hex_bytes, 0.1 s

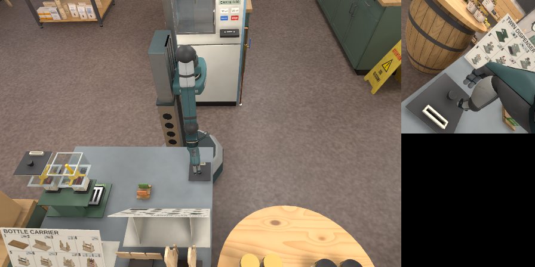R -80 1229 794, 0 100 0, 4 0 -100, 40, tips 15 19 125, 24 74 126, 6 75 125. Base. Camera 2067, -4 76 64, 100 5 0

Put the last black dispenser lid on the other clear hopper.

80080080080080080094C80080080080080080080080080082D8007FF
